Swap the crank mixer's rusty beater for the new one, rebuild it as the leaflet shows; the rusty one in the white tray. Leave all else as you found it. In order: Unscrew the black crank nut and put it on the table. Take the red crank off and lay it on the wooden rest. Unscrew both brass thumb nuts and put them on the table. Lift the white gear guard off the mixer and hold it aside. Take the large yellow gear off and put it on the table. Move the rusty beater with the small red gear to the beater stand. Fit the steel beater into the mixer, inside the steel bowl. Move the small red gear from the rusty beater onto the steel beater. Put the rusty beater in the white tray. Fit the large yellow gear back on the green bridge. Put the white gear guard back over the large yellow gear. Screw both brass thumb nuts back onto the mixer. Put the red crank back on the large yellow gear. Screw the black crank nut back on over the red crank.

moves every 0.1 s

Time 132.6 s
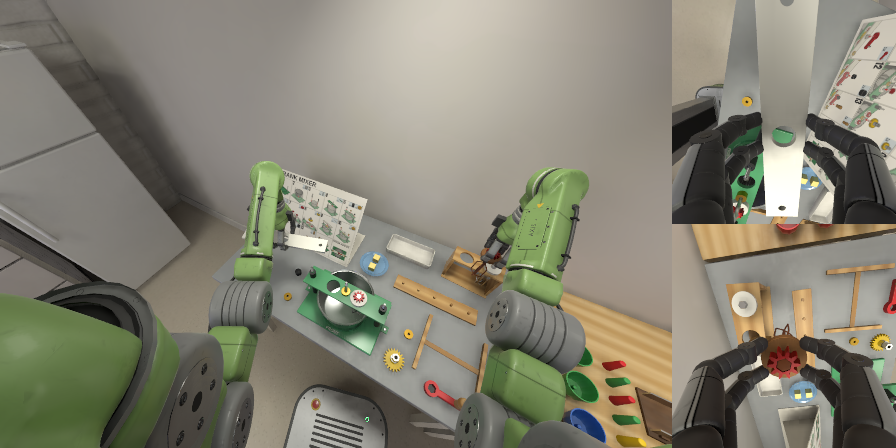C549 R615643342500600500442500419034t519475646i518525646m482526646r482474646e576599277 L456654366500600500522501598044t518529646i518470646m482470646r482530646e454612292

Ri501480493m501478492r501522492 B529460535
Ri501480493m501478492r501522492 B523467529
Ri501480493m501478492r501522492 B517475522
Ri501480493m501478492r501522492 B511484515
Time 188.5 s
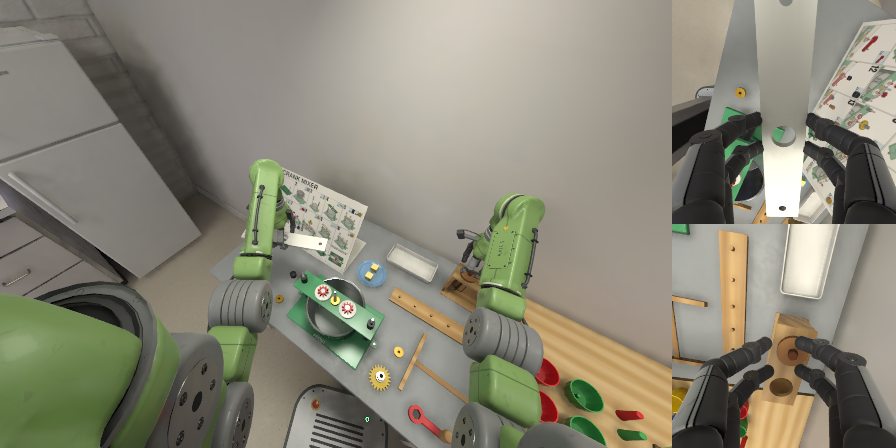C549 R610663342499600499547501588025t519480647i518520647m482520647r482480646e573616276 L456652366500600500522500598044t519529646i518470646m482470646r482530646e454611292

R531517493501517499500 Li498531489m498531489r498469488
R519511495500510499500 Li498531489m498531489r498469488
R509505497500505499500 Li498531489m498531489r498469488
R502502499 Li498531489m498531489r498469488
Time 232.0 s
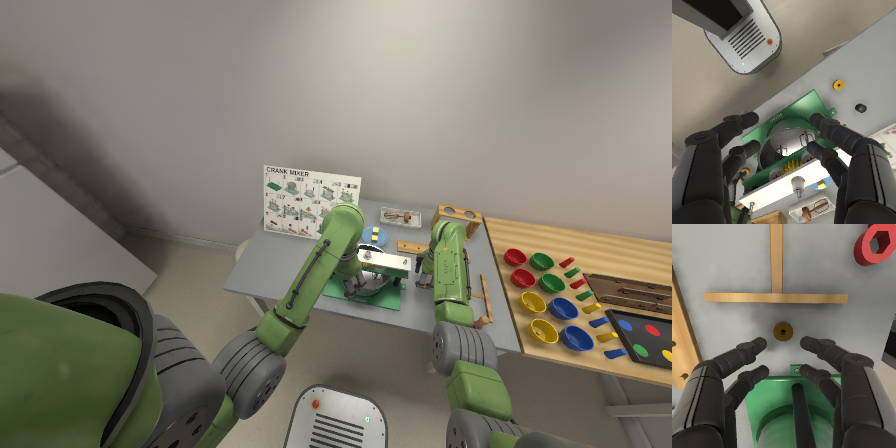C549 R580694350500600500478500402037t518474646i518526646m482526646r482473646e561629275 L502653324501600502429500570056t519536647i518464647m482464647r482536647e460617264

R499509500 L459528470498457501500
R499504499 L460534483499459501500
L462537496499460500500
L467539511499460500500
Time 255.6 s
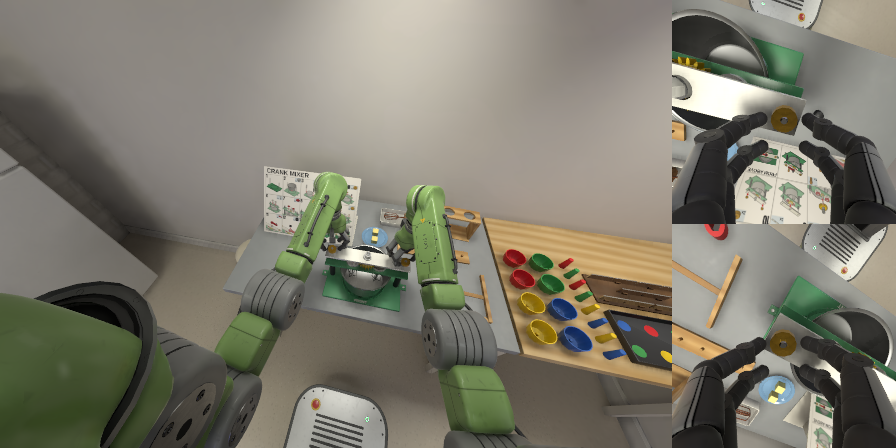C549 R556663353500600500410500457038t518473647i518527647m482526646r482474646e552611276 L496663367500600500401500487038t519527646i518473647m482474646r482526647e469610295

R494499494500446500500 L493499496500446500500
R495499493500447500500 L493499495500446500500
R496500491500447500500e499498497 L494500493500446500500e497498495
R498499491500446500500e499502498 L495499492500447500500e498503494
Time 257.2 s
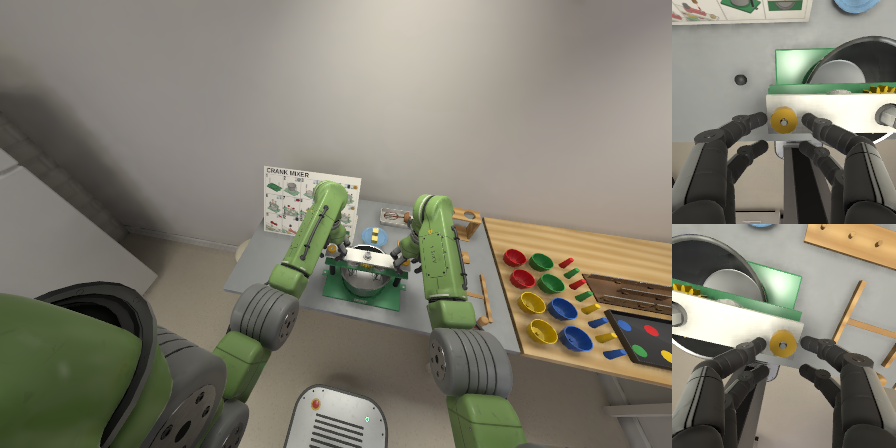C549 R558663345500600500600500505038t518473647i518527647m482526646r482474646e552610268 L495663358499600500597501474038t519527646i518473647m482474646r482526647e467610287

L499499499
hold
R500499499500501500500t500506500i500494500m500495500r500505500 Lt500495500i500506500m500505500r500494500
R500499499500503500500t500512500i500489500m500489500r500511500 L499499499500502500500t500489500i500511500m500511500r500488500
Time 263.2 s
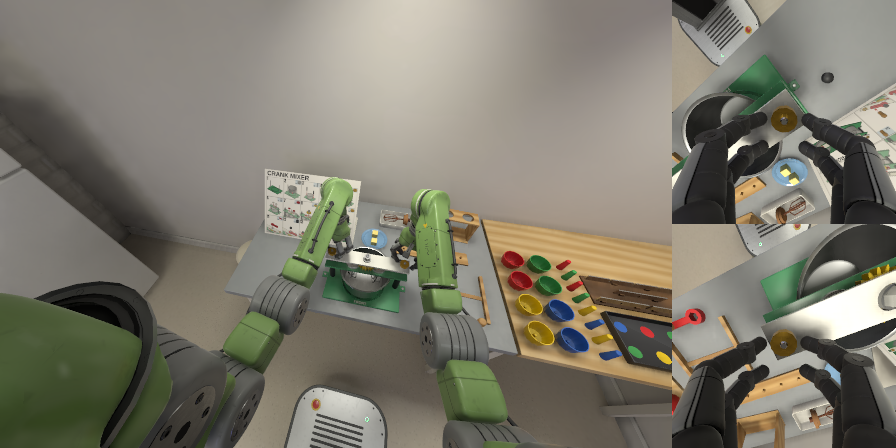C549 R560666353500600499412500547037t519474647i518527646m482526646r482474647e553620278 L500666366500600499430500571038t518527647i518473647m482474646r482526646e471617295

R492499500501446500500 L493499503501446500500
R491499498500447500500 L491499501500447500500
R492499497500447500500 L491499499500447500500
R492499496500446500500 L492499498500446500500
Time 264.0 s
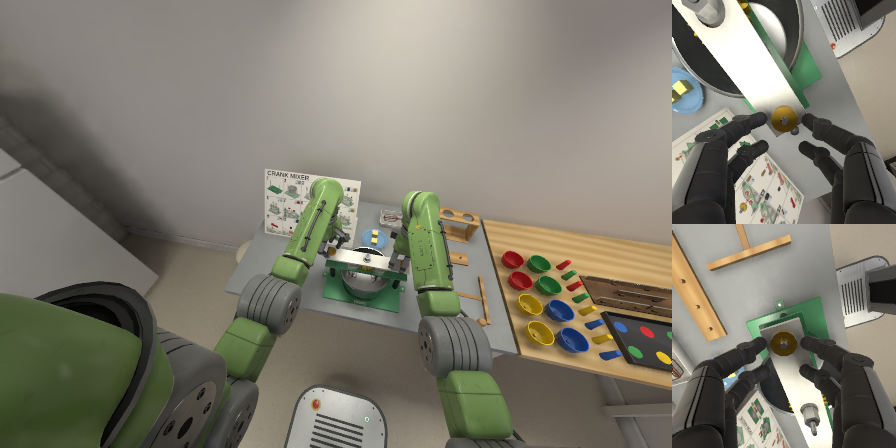C549 R554666351500600500460500408037t519474647i518527646m482526646r482474647e551615274 L493666365500600500434500425038t518527647i518473647m482474646r482526646e468611292

R499499491500446500500 L496499491500446500500
R500499491500446500500e500497497 L498499491500446500500e498499494
R502500491500446500500e500501498 L500499491500446500500e499506494
R504500491500446500500e501502498 L501500491500446500500e499507495
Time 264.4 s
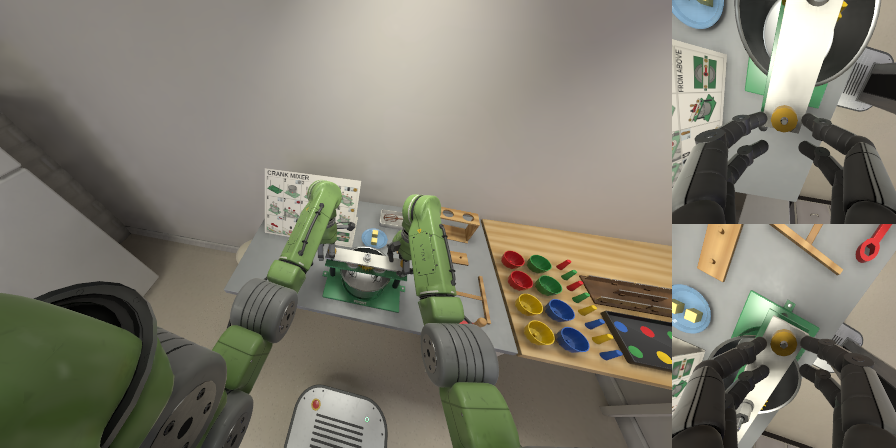C549 R553666348500600500540500408037t519474647i518527646m482526646r482474647e551614271 L492666362500600500510500401038t518527647i518473647m482474646r482526646e466610289

R505500492500446501500 L503500491500446500500e500505495
R506500493500446501500e502496498 L505500492500446500500e501504496
R507500495500446500500e502500499 L505500493500446500500e502502498
R508501496500446500500e501503500 L506501494500446500500e502501499
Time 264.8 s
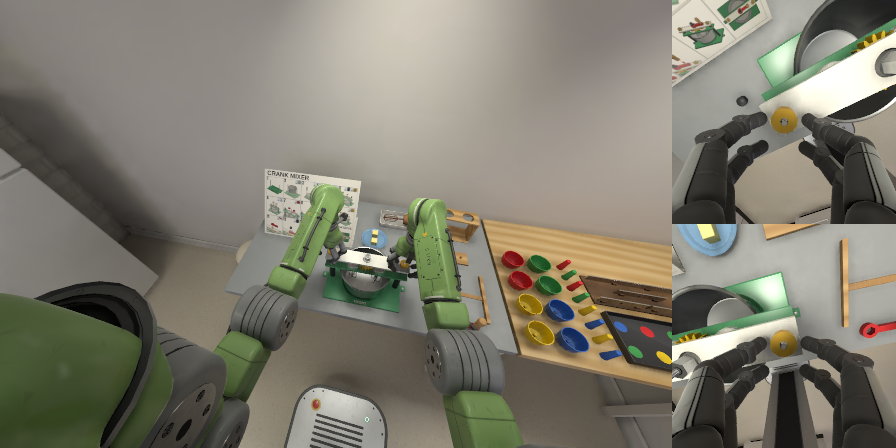C549 R556666345500600500595500467037t519474647i518527646m482526646r482474647e552613269 L494666359500600500580500440038t518527647i518473647m482474646r482526646e466612287

R506500498501458500500e502502501 L505500496500458500500e502499500
R503500499500480500500 L503500498500480500500
hold
Re500488499
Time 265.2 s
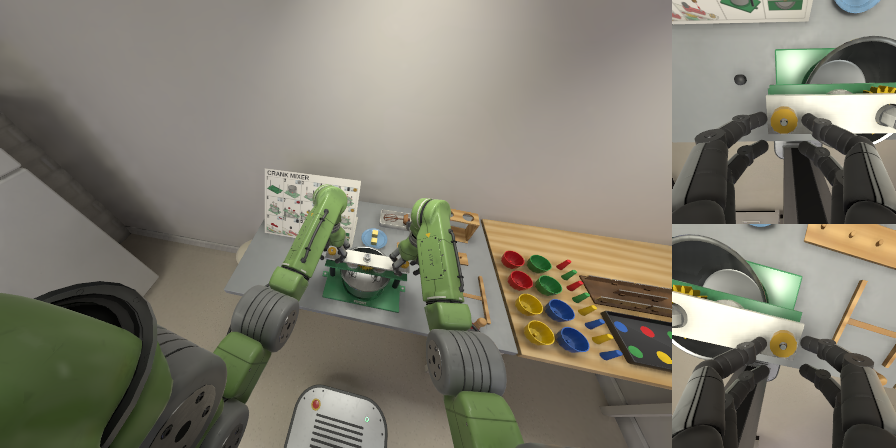C549 R558666345500600500600500505037t519474647i518527646m482526646r482474647e552614268 L495667358500600500597500475038t518527647i518473647m482474646r482526646e467611287

Re499488498
hold
hold
hold
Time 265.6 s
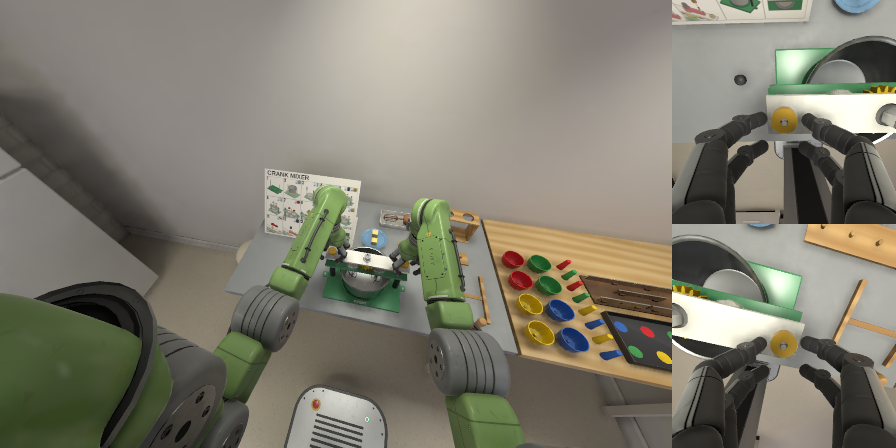C549 R558666345500600500600500505037t519474647i518527646m482526646r482474647e552611268 L495667358500600500597500474038t518527647i518473647m482474646r482526646e467611287

R500499499500502500500t500506500i500495500m500495500r500505500 L499499499500502500500t500494500i500506500m500505500r500495500
R499499499500503500500t500512500i500489500m500489500r500511500 L499499499500503500500t500488500i500512500m500511500r500490500
R499499499501504500500t500512500i500488500m500488500r500512500 L499499499500504500500t500487500i500513500m500512500r500489500
R499500499501504500500t500501499i500499499m500499499r500502499 L499500499500504500500t500498499i500503499m500502500r500498500
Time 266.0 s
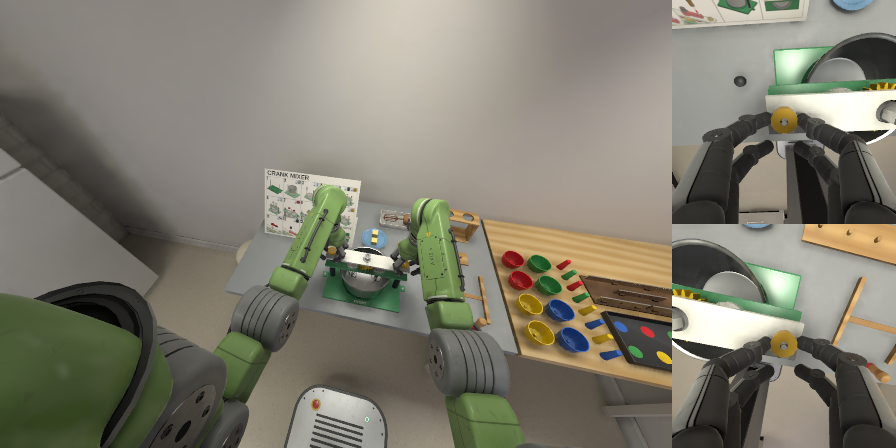C549 R557666345500600500600500501024t519481648i518521647m482518647r482482647e552612268 L495666358500600500595500470024t518520648i518480648m482482647r482518646e467611287

R500500498500504500500t500506497i500491496m500494497r500506497 L499500499500504500500t500493496i500511495m500507497r500493497
R499500499499507500500t500512493i500483492m500487493r500513493 L498500499500507500500t500487493i500519491m500514493r500486493
R496499500500525500500t500516493i500479491m500483492r500517492 L496499501500525500500t500484493i500523490m500518491r500482492
R493499501500544500500 L494499503500544500500m500513494r500487494
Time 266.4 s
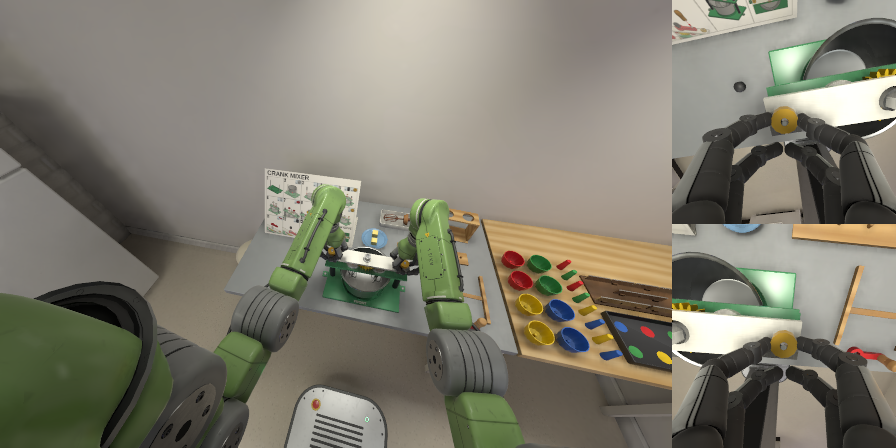C549 R557667345500600500598500481022t519481646i518520645m482507641r482493641e552613268 L494667359500600500588500452022t518519646i518481646m482494641r482507641e467612287

R493499502500552500500t500517494i500478492m500492497r500509497 L494499504501552500500t500482494i500523491m500508497r500491497
R493499504500554500500 L495499506501554500500r500492497
R494499505500554499500e499504505 L496499507500554500500e501510509
R496499506500555499500 L498499507500554500500
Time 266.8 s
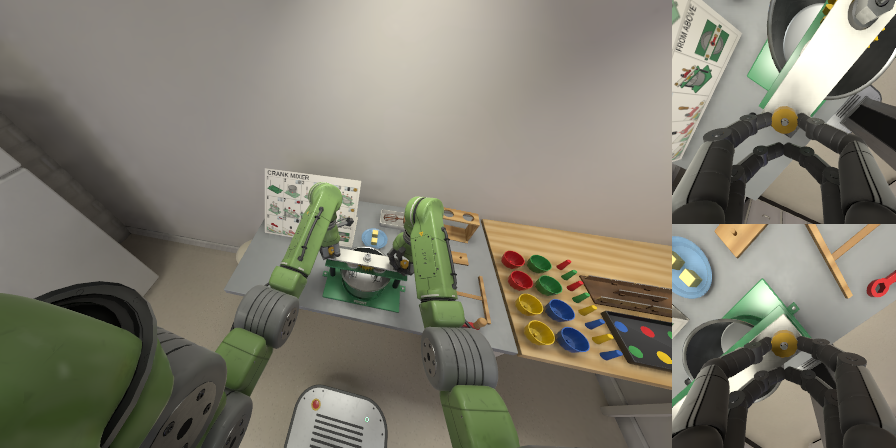C549 R554666347500600500555500416022t518482646i518520646m482506641r482495642e551615271 L492666362500600500526500403022t518519647i518481646m482494642r482506642e467615289

R498499506500555500500 L500499507500554500500
R499499507501554500500 L501499507500554500500
R501499507500554500500 L503499507500554500500
R502499506500554500500 L505499506501554500500
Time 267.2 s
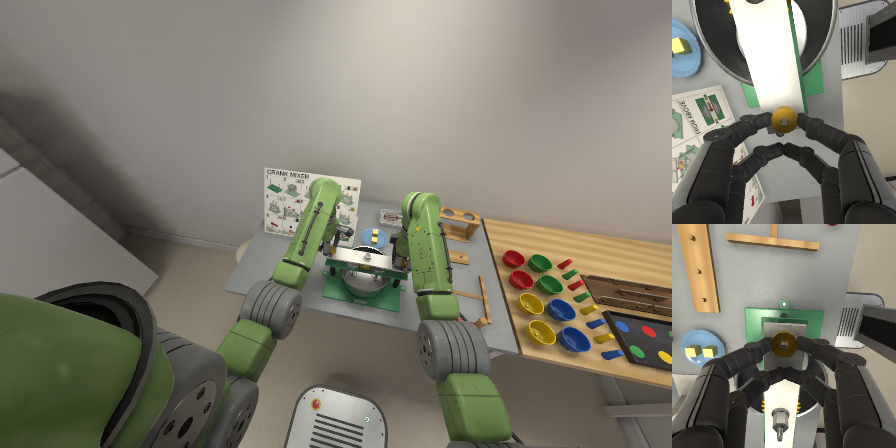C549 R553665350500600500475500403022t518482646i518519646m482506641r482495642e551618274 L493665365500600500447500415022t518519647i518481647m482494642r482506642e468617293

R504499506500554500500 L506499505501554500500
R505499505500554500500 L507499503500554500500
R506499503500555500500 L508499502500554500500
R507499502500554500500 L508499500500554500500
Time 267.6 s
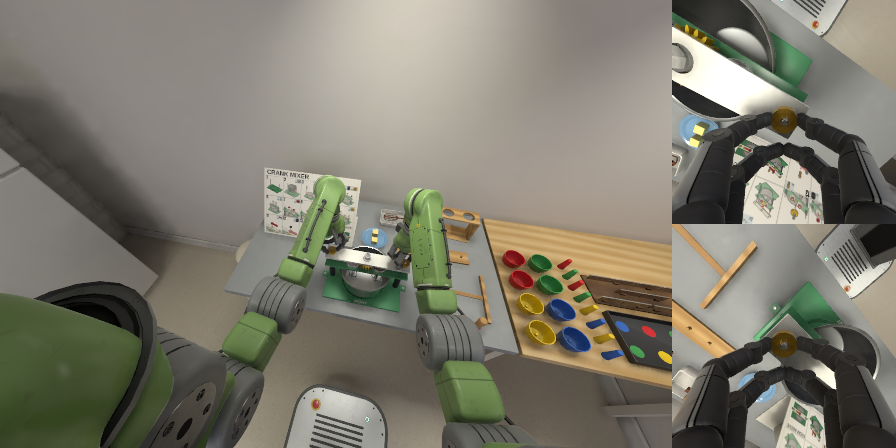C549 R555665353500600500412500453022t518481646i518519646m482506641r482495642e552621278 L496666367500600500402500481022t518519647i518481647m482494642r482506642e469620296

R508499500500554500500 L508499498500554500500
R508499499500554499500 L508499497500554499500
R508499497500554499500 L507499495500554499500
R507499496500554500500 L506499493500554500500
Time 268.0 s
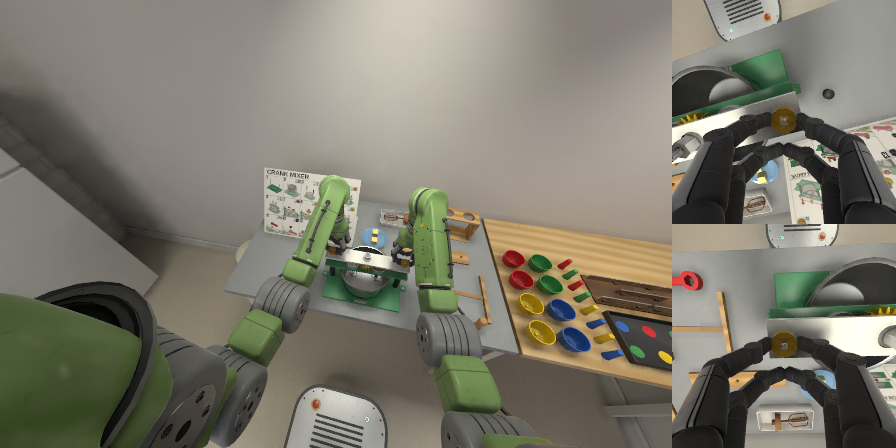C549 R559665353500600500405500532022t518482646i518520646m482506641r482495642e553624279 L499665366500600499420501559022t518518647i518481647m482494642r482506642e471622297

R506499494500554500500 L505499492501554500500
R505499493500554500500e502502496 L504499492500554500500
R504499492500554500500e502499495 L502499491500554500500e501503497
R502499491500554500500e501500495 L500499490500554500500e499501494
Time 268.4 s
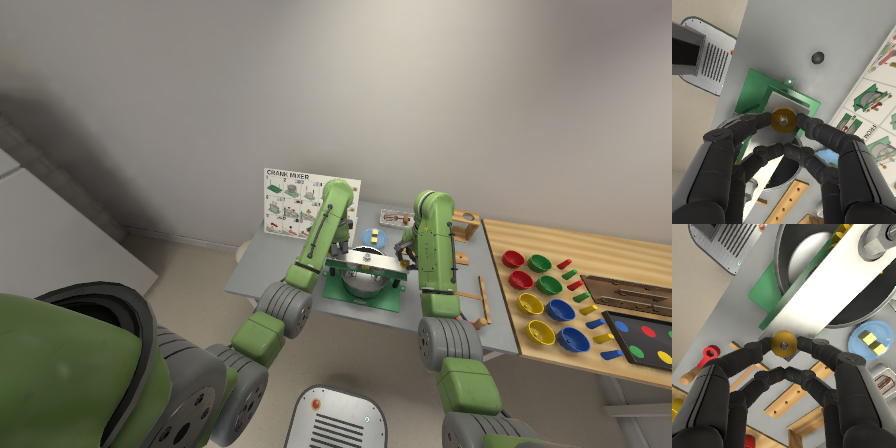C549 R561666351500600500459500591022t518482646i518520646m482506641r482495642e554627277 L501666363500600500489500599022t518518647i518481647m482494642r482506642e471626295

R501499491500554500500e500499494 L499499490500554500500i501524489m500508496e498499494
R499499491500554500500e500498493 L497500491500554500500e498498494
R498499491500554500500e499502495 L495500492500554500500e497503495
R496499492500554500500e499507497 L494499493500554500500
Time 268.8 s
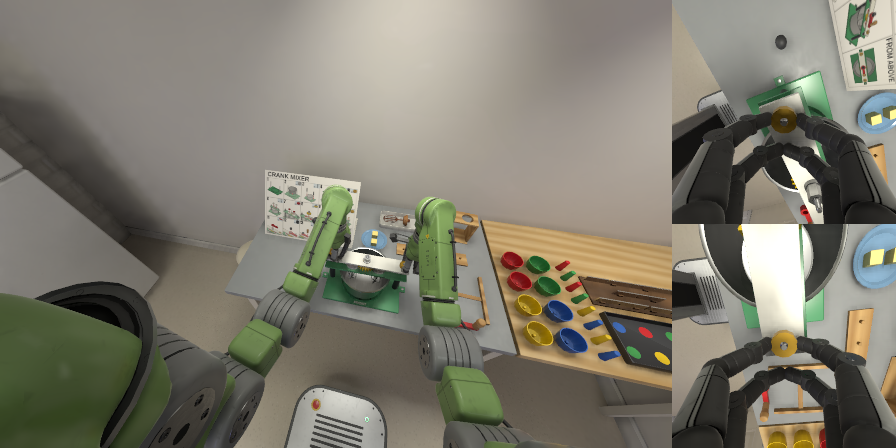C549 R562668347500600500539500592022t518482646i518520646m482506641r482495642e554629274 L500668360500600500566500575022t518519647i518481647m482494642r482506642e470628292

R495499493500554500500i499477490e498507497 L493499494500554500500
R494499494500551500500 L492499496500550500500
R496499496500532500500i499478490 L495499497500531500500
Ri499478490 L498499498500511501500
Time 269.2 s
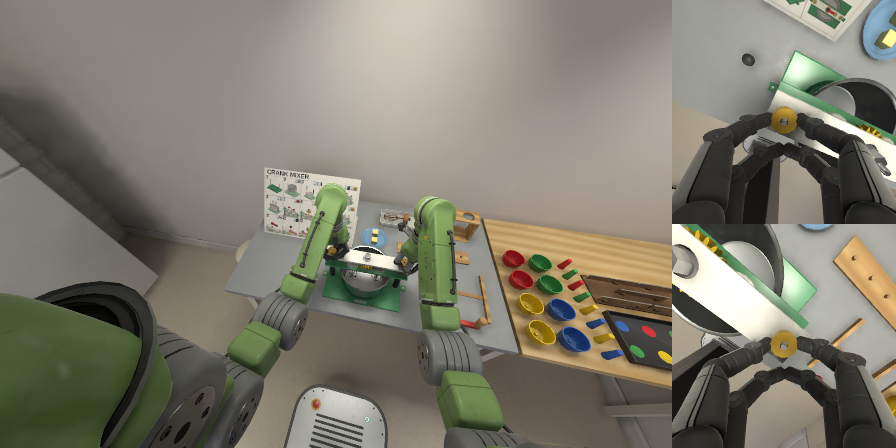C549 R560666345500600500589500546022t518481647i518519646m482506641r482495642e553630272 L497666358500600500598500517022t518519647i518481647m482494642r482506642e469630291

Ri499478491
hold
Rt500513495i499483493m500494497r500506497 L500499499500499500500t500487495i501518493m500506497r500494497
R500499499500499500500t500504498i500494498m500498499r500502499 L500499499500498500500t500496498i500506498m500502499r500498499
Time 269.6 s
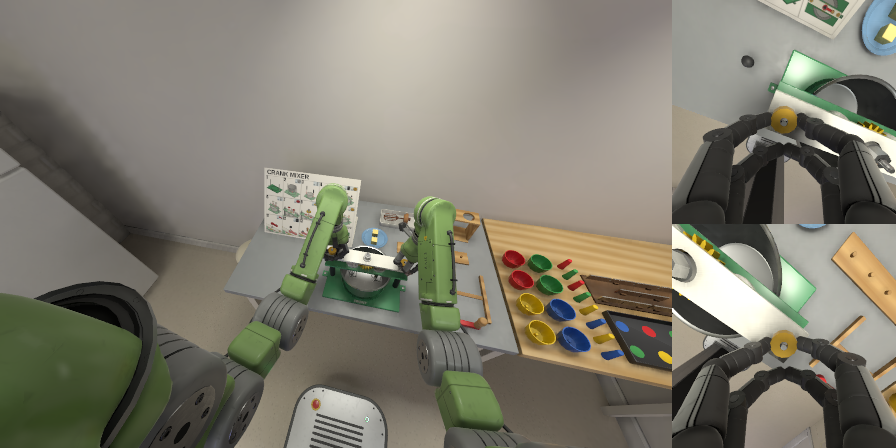C549 R559666345500600500589500546022t518481647i518519646m482506641r482495642e553630272 L497666358500600500599500516022t518519647i518481647m482494642r482506642e469630291

R500499499500497500500t500499500i500501500m500501500r500499500 L500499499500497500500t500501500i500499500m500499500r500501500
R501499499500496500500t500499500i500501500m500501500r500499500 L500499499500496500500t500501500i500499500m500499500r500501500
R501499499500496500500t500498500i500501500m500502500r500498500 L500499499500496500500t500502500i500499500m500498500r500502500
R500498499500496500500t500498500i500502500m500502500r500498500 L500499499500496500500t500502500i500498500m500498500r500502500
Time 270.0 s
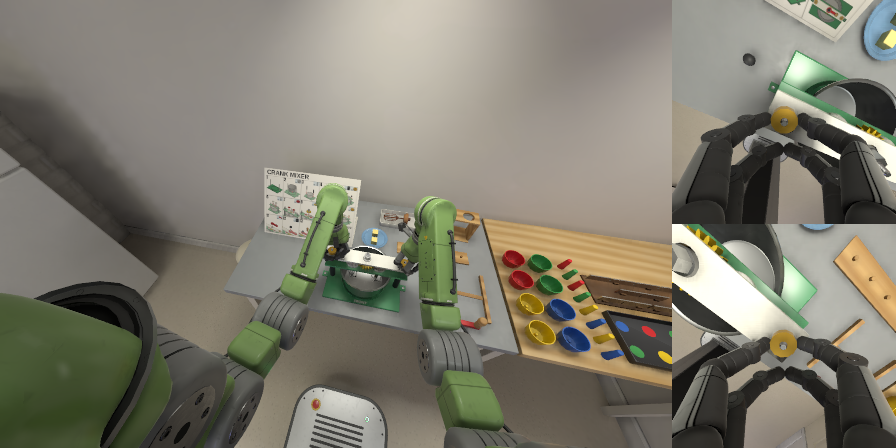C549 R560666345499600500586500550027t518479647i518521646m482508642r482493642e554629273 L497666358500600500598500521027t518521647i518479647m482492642r482508642e469629291

R500498500500493500500t500495500i500505500m500508502r500492502 L501498499500492500500t500505499i500495499m500492501r500508501
R502498502500475500500t500495500i500507500m500513503r500486503 L504498500500475500500t500506500i500494500m500486503r500514503
R505498504500456500500i500504501m500514504r500485504 L506498502500456500500t500504500i500496500m500486504r500514504
R505499505500447500500t500499500i500501500m500510503r500488503 L506499504500447500500t500501500m500489503r500511503
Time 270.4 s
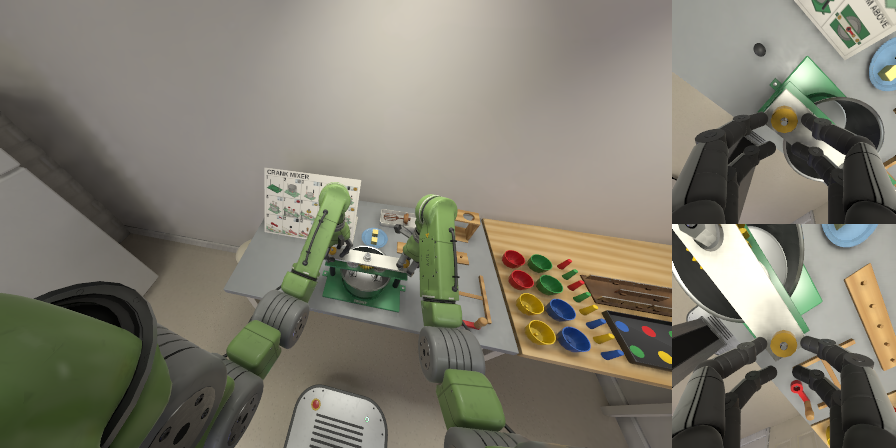C549 R561665347500600499562501578038t518474647i518527646m482519645r482481645e554627274 L499665359499600500583501556037t518527647i518474647m482481645r482519645e470627292

R503499506501446500500m500506502 L506499505501446500500
R501499507501446500500m500504501r500496501 L504499506501446500500m500496501r500504501
R500499507500446500500 L502499507500446500500
R498499507500446500500 L500499507500446500500
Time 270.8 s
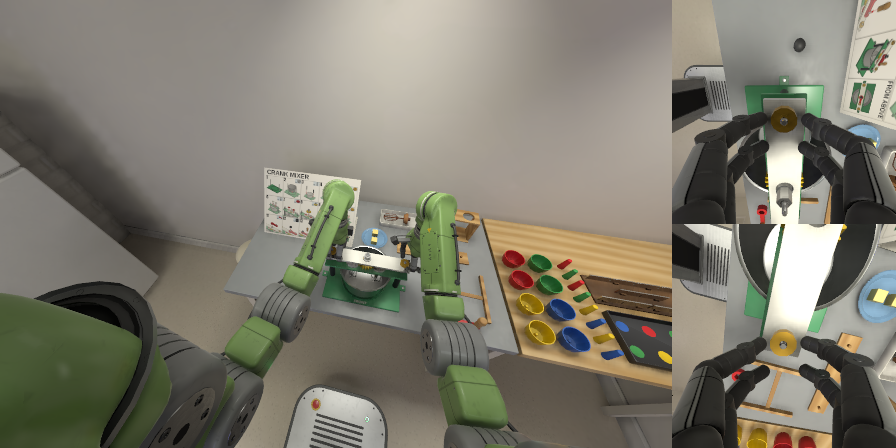C549 R562665350500600499484500599037t518473647i518526646m482526646r482474647e554623276 L501665362499600499515501599037t518527647i518473647m482474646r482526646e471622294

R496499506500446500500 L498499507501446500500
R495499505500446500500 L497499506501446500500
R494499504501446500500e498488503 L496499505500447500500e500495503
R493499503501446500500 L494499505500446499500
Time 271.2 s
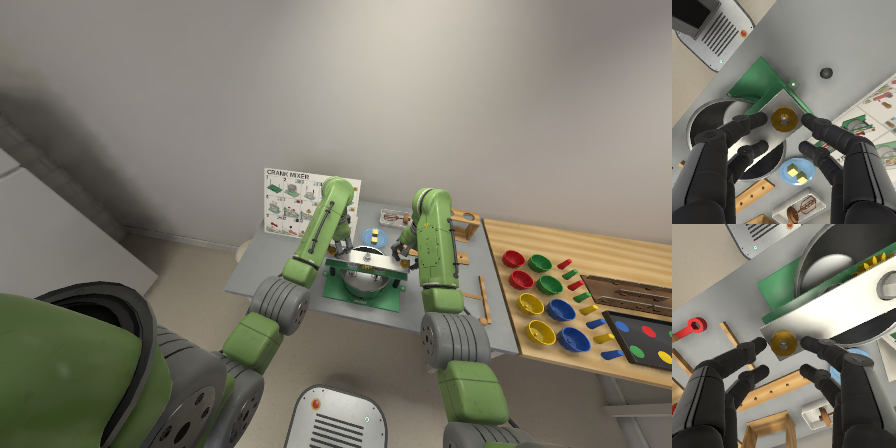C549 R560666353500600499416500555037t518473647i518526646m482526647r482474647e554619277 L500666365500600499437500578037t518527647i518473647m482474647r482526647e471618295

R492499501500446500500 L493499504500446500500
R491500499500446500500 L492499502500446500500
R491499498501446500500 L492499501501446500500
R492499496500446500500 L491499499500446500500
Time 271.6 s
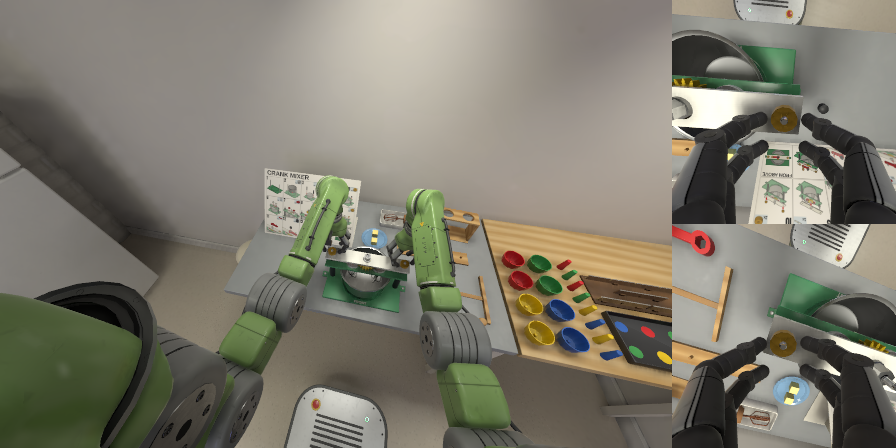C549 R556666353500600500403500476037t518473647i518526646m482526647r482474647e552616277 L497666367500600500400500506037t518527647i518473647m482474647r482526647e470615295

R493499495500446500500 L491499497500446500500
R494499494500446500500 L492499495500446500500
R495499492500446500500 L493500494500446500500
R496499491500446500500 L495499493500446500500
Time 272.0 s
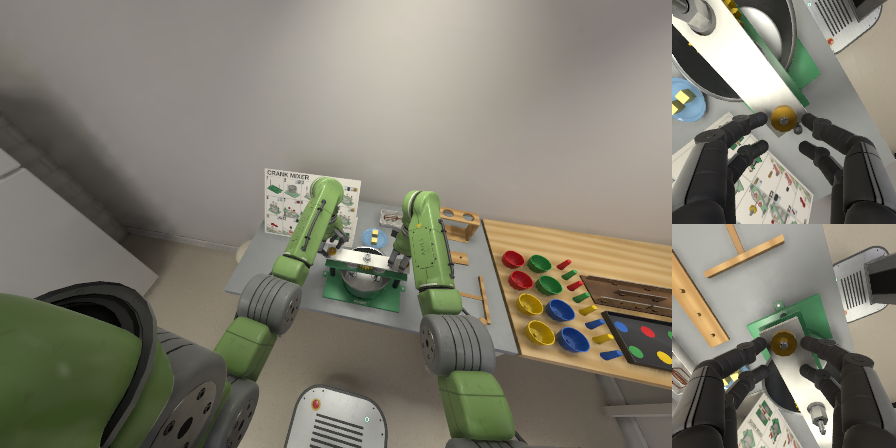C549 R554666351500600500452500412037t518473647i518526646m482526647r482474647e551613274 L493666366500600500428500431037t518527647i518473647m482474647r482526647e468611293

R498500491500446500500 L496499492500446500500
R500500491500446500500 L497500491500446500500
R501500490500446500500 L499501490500446500500e498502494
R503500491500446500500e500497496 L500500491500446500500e499507495
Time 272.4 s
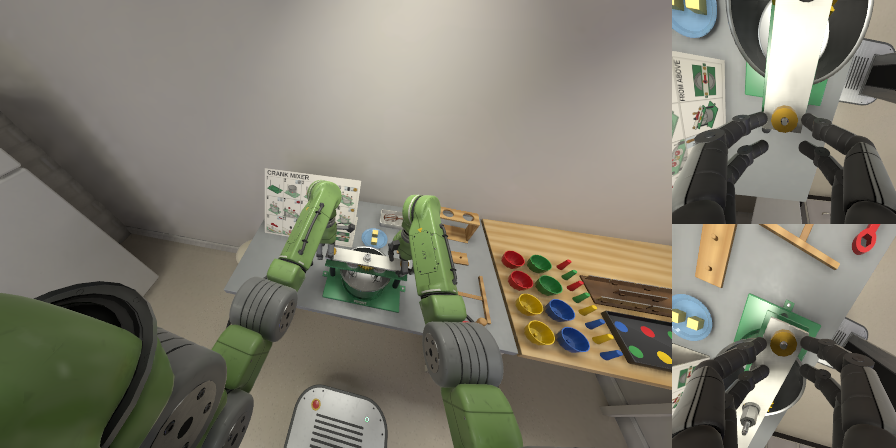C549 R553666348500600500532500405037t518474647i518526646m482526647r482474647e551610270 L492666362500600500502500400037t518527647i518473647m482474647r482526647e466609289

R504501493500450500500e502501496 L501500492500450500500e500505496
R503500495500468501500e501501498 L502500494500468500500e501502498
hold
hold
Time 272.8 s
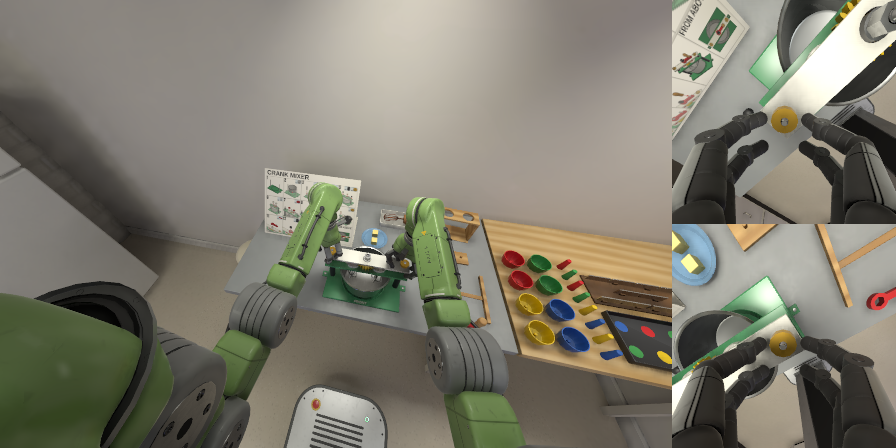C549 R555666346500600500573500431037t518474647i518526646m482526647r482474647e551610269 L493666361500600500548500413037t518527647i518473647m482474647r482526647e466610288

hold
R499500499500502500500t500506500i500495500m500495500r500506500 L499499499500502500500t500494500i500506500m500506500r500495500
R499499499500503500500t500512500i500489500m500489500r500512500 L499499499500503500500t500489500i500511500m500511500r500489500
R499499499500504500500t500512500i500489500m500488500r500512500 L499499500500504500500t500488500i500512500m500512500r500488500
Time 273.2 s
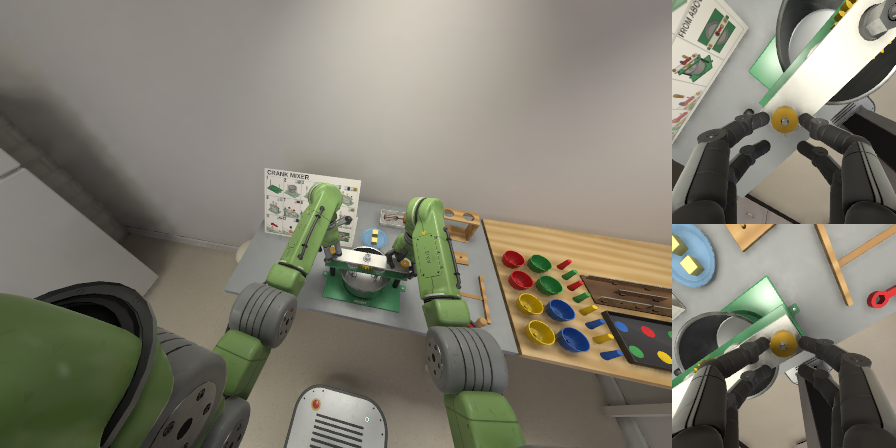C549 R554666346499600500571500430028t518478647i518523646m482522647r482478647e551610269 L492666360500600500546500411028t518522647i518478647m482478647r482522647e466610288

R500500499500504499500t500500499i500494500m500495500r500506500 L500499500500504500500t500497498i500504498m500504498r500496498
R500500499500504499500i500501500m500495500r500504500 L500500500500504500500t500485493i500521490m500518491r500483491
R500500500500507500500t500517493i500481492m500484493r500516492 L499500500500507500500t500474486i500537479m500531481r500469481
R498500503500525500500t500531487i500465482m500468482r500532481 L499499503501524500500t500469483i500543473m500534477r500466477
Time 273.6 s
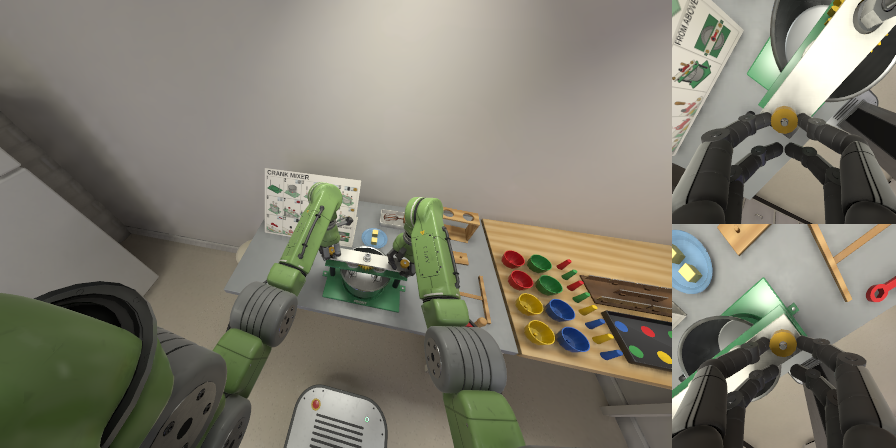C549 R554666346500600500565500424025t518479647i518520647m482512646r482489646e551611269 L492666361500600500539500408023t518520646i518481646m482495640r482506640e466611288

R497499505500543500500t500538480i500454471m500461472r500539471 L499499506501543500500i500541475m500525484r500475484
R498499506501551500500t500535481m500469477r500532477 L500498507500551500500t500467482i500543473m500527482r500473483
R499499506501553500500m500469478r500531478 L501498507500553500500t500468483m500527483
R501499506500554500500r500530479 L503498507500553500500
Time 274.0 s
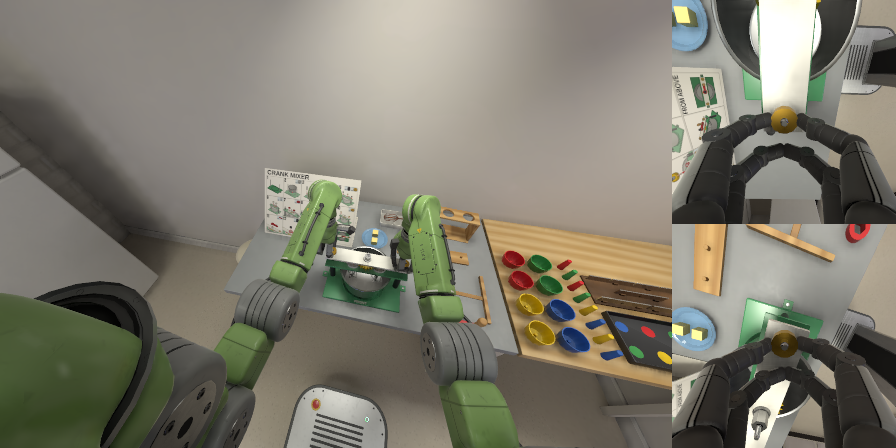C549 R553666349500600500500500400021t518482646i518520646m482505642r482496641e551614272 L492667364500600500468500405021t519519645i518481645m482495640r482505640e467613291

R502499506500553500500 L504498506501552500500
R503499505500553500500 L506498505501553500500
R505499504500553500500 L507498503500553500500
R506499503500553500500 L508498502500553500500
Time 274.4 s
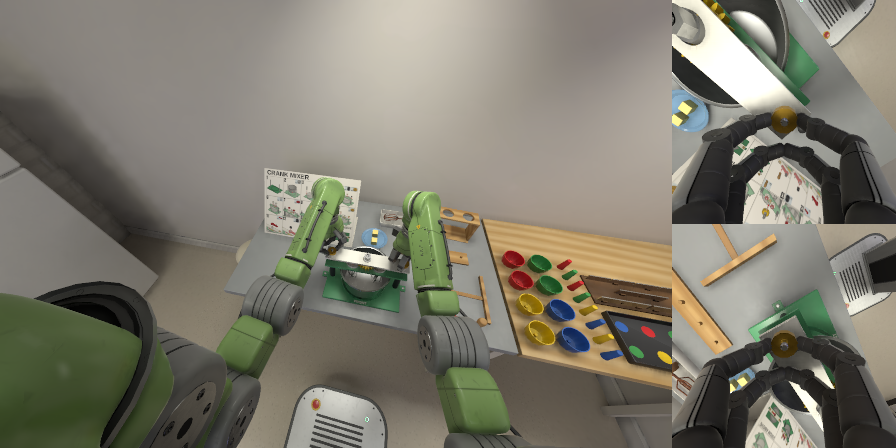C549 R555666352500600500428500431021t517482646i518520646m482505642r482496641e552617276 L494667366500600500410500457021t519519645i518481645m482495641r482505640e469615294

R506499502500553500500 L508498501500553499500
R507499501500553500500 L508498498500552499500
R507499499500552500500e503503504 L507498497500551500500
R506499498500542500500 L506498497500542500500
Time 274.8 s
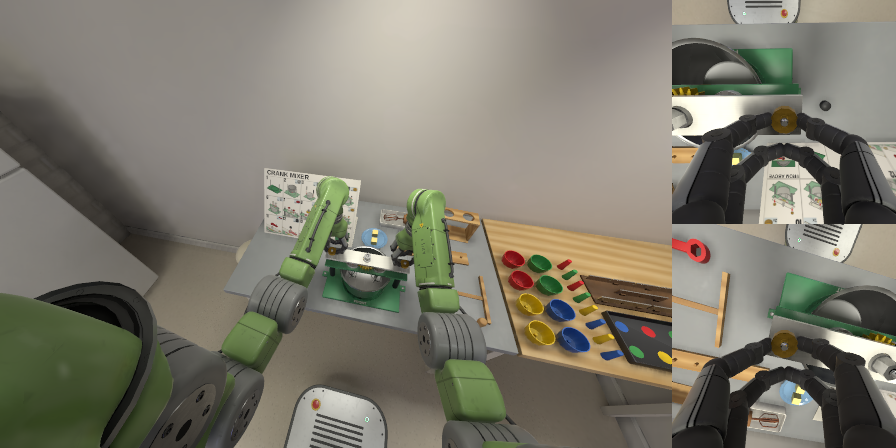C549 R558666353500600500400500504021t517482646i518520646m482505642r482496641e553620278 L498666366500600500406500534021t519518645i518481645m482495641r482505640e470618295

R504499498500531500500 L504498496500531500500
R503499498500526499500 L503498496500526500500
R502499497500524500500 L502499496500524500500
R502499498501519500500 L502498497500518500500
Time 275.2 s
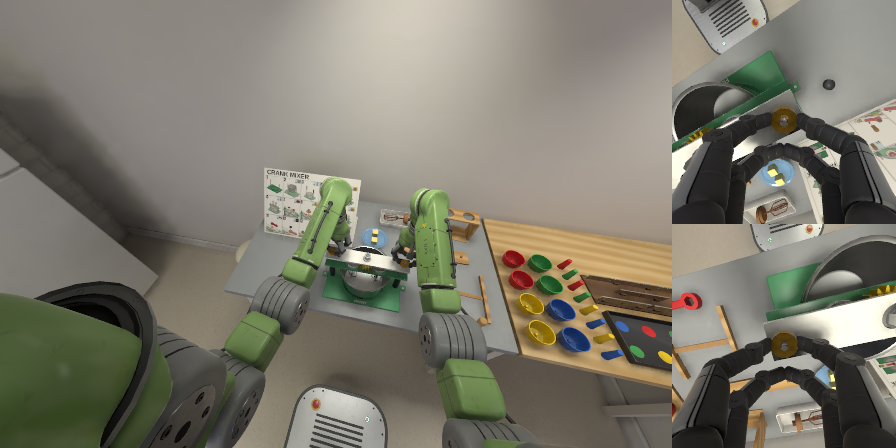C549 R560666353500600499411500545021t517482646i518520646m482505642r482496641e554621278 L500666366500600500429500570021t519518645i518481645m482495641r482505640e471620295

R501499498501512500500 L501498497500512500500
R500499498500509500500 L500498498500509500500
R500499498500509500500t502533482i499455471 L500499498500508500500
R500499498500508500500 L500498498500508500500
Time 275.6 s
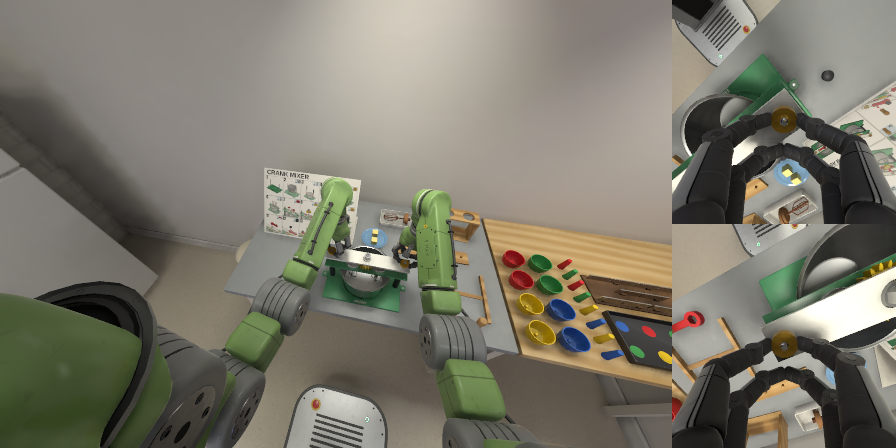C549 R560666353500600500419500559021t517482646i518519646m482505642r482496641e554622278 L500666365500600500441500581021t519518645i518481645m482495641r482505640e471620295

R500499498500508500500i499455471 L500498497500509500500
R500499498500509500500t500533482i499455471 L500499497500509500500
R500499498500509500500i499455471 L500498498500509500500
R500499498500509500500 L500498498500509500500
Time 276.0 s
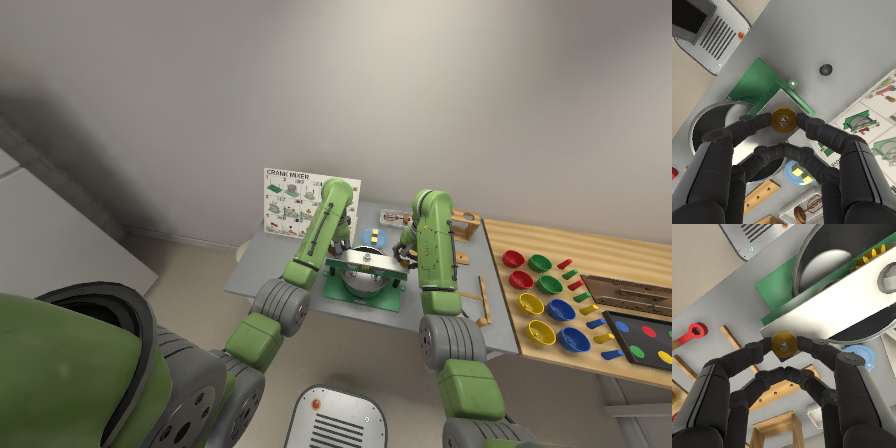C549 R561666352500600500427500569021t518482646i518519646m482505642r482496641e554623278 L500666365500600500452500588021t519518645i518481645m482495641r482505640e471621295

R500499498500509500500 L500499497500508500500
R500499498500509500500i499455471 L500499497500508500500
R500499498500509500500i499455471 L500499498500509500500
R500499498500509500500i499455471 L500498497500509500500
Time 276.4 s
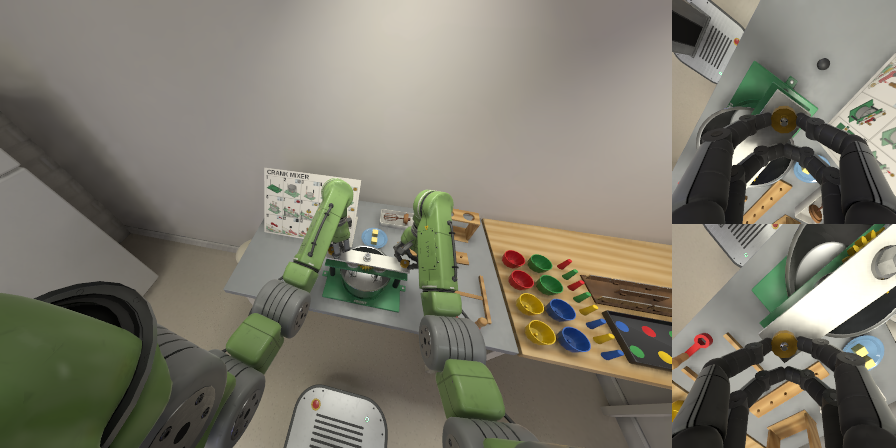C549 R561666352500600499437500578021t517482646i518519646m482505642r482496641e554623278 L501666364500600500463500593021t519518645i518481645m482495641r482505640e471622295

R500499498500509500500i499455471 L500498497500509501500i501544473
R500499498501509500500i498455471 L500499498500509501500i501543473
R500499498501509499500i498455471 L500498498500509500500i501543473
R500499498500509499500i498455471 L500498497500509500500i502543473
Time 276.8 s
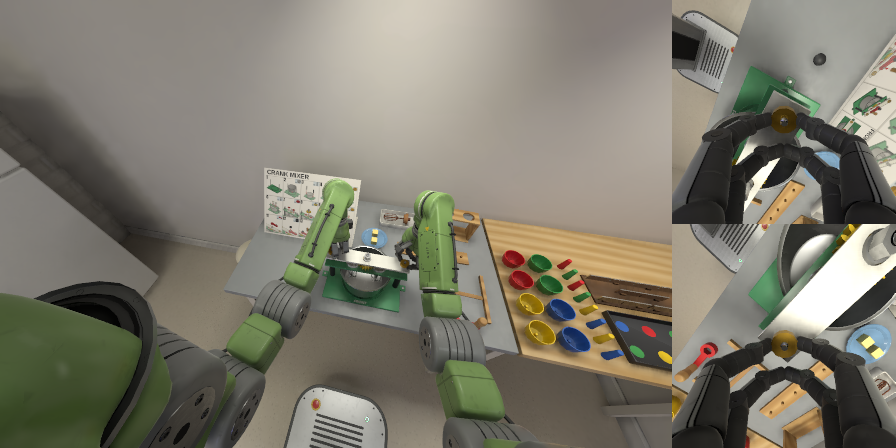C549 R561666351500600500448500585021t517483646i518519646m482505642r482496641e554624277 L501666364500600500476500597021t519518645i518481645m482495641r482505640e471622295

R500499498500510500500i498455471 L500499497500510500500i502543473
R501499497500516501500t502533482i498455471 L500499496500516500500i502543473
R501499496500522500500i498455471 L500498495500522500500i502543473
R500499497500519500500i498455471 L500499496500519500500i502543473
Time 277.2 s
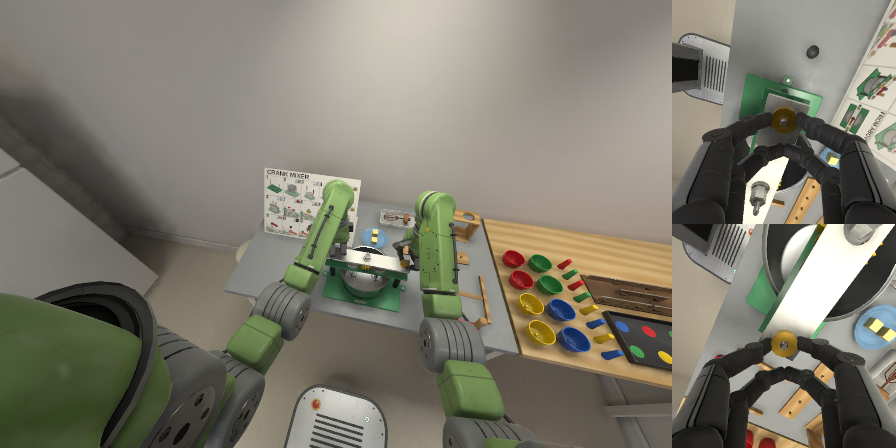C549 R562666350500600500469500595021t518482646i518519646m482505642r482496641e554625277 L501666362500600500499500600021t520518645i518481645m482495641r482505640e471623294

R499499497500512500500i498455471 L499499497500512500500i502543473
R499499499500499500500i498455471 L499499499500499500500i502543473
Ri498455471 Li502543473
R499499499500499500500i498455471 L499499499500499500500i502543473
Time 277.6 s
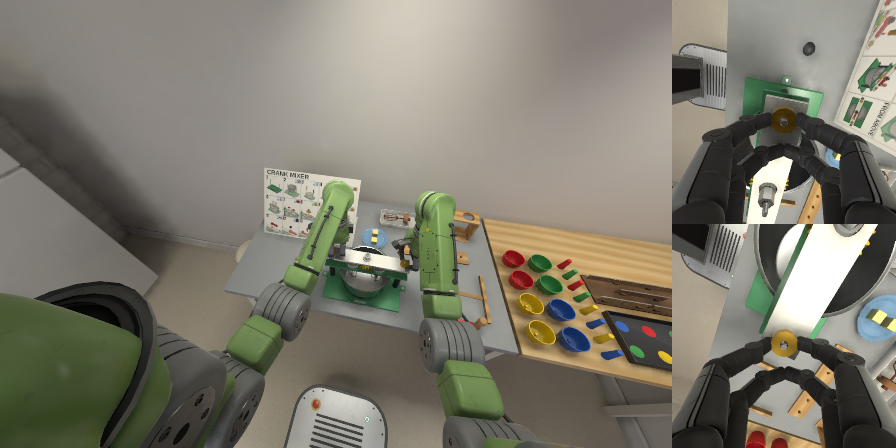C549 R562666350500600499473501596021t519482646i518519646m482505642r482496641e554626277 L501666362500600500504500600021t519518645i518481645m482495641r482505640e471623294

Rt500533482i498455471 Li502543473
Ri498455471 Li502543473
Ri498455471 Li502543473
Ri498455471 L499499498500506500500i503543473
Ri498455471 L499499497501515500500i503543473
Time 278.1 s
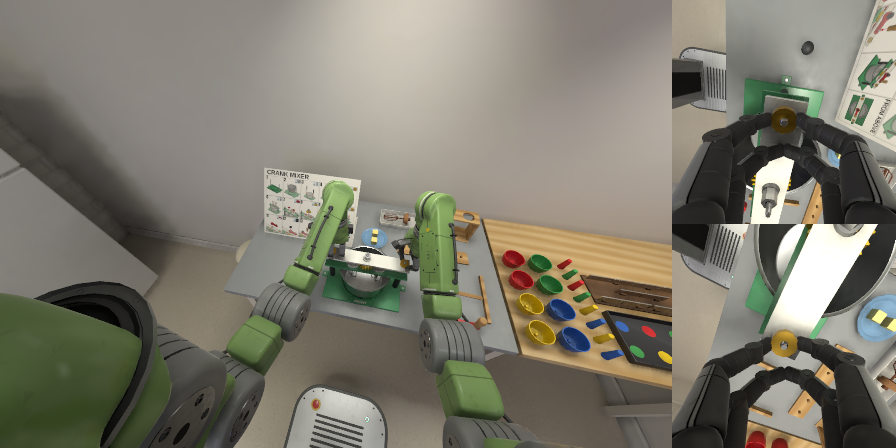C549 R562666350500600499473501596021t518482646i518519646m482505642r482496641e554626277 L501666362500600500511500599021t519518645i518481645m482495641r482505640e471624294

Ri498455471 L499499496501520500500i503543473
Ri498455471 L498499496500520500500i503544473
Ri498455471 L498499496500520500500t498469483i503543473
Ri498455471 L498499496500520500500i503544473
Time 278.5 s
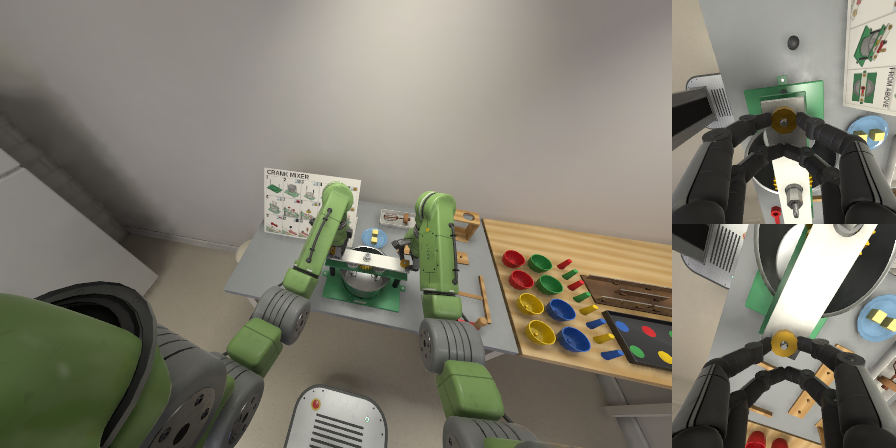C549 R562666350500600499473501596021t518482646i518519646m482505642r482496641e554626277 L500666361500600500539500592021t519518645i518481645m482495641r482505640e471625293

Ri498455471 L498499497500517500500i503543473
Ri498455471 L498499497500512500500i503543473
Ri498455471 L499499498500508500500i503543473
Ri498455471 L499499498500507500500i503543473
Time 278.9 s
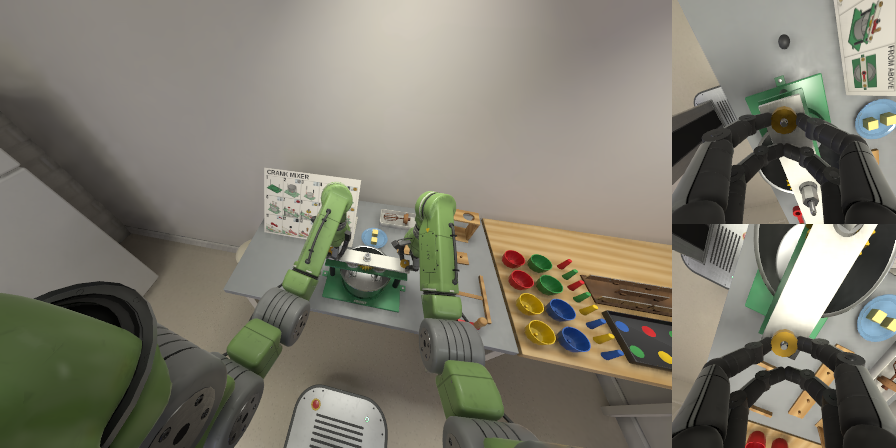C549 R562666350500600499473501596021t518482646i518519646m482505642r482496641e554626277 L500666360500600500553500585021t519518645i518481645m482495641r482505640e470626292

Ri498455471 L499499498500508500500i503544473
Ri498455471 L499499498500508500500i503543473
Ri498455471 L499499498500508500500i504544473
Ri498455471 L499499498500508500500i504544473
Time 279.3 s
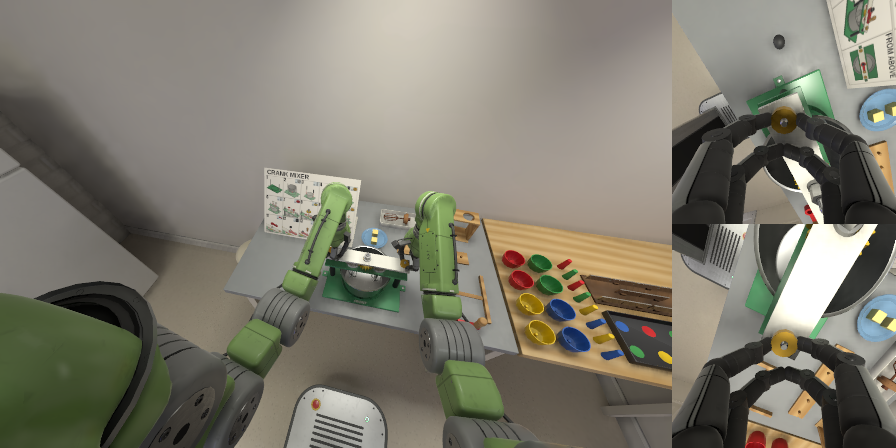C549 R562666350500600499473501596021t518482646i518519646m482505642r482496641e554626277 L500666360500600500561500579021t519518645i518481645m482495641r482505640e470626292

Ri498455471 L499499498500508500500i504544473
Ri498455470 L499499498500508500500i504544473
Ri498455470 L499499498500508500500i504544473
Ri498455470 L498499498500509500500i504544473
